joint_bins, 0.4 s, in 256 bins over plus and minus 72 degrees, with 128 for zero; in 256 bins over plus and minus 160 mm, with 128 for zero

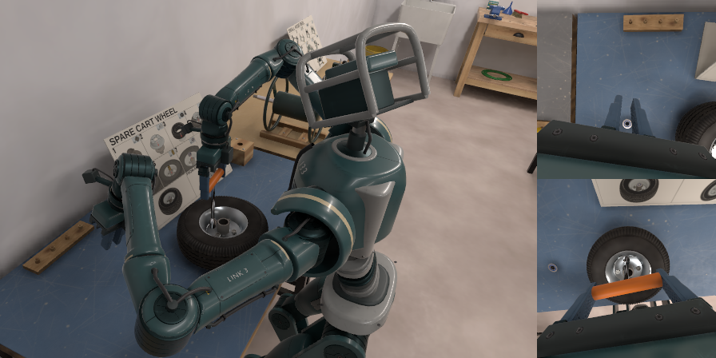R joints 126 5 -105 97 -55 77 76, 355 54 209, 0 0 -100, 12 -99 0, 100. L joints 93 71 -75 117 -98 96 34, 445 335 191, 32 9 -94, -16 -98 -14, 17. Torso joints 381. Base. Camera -83 836 844, 29 -78 -56, -91 -40 10

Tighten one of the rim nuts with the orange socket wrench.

131 127 125 128 131 125 150 209 128 128 128 128 128 128 128 40 128 128 128 128
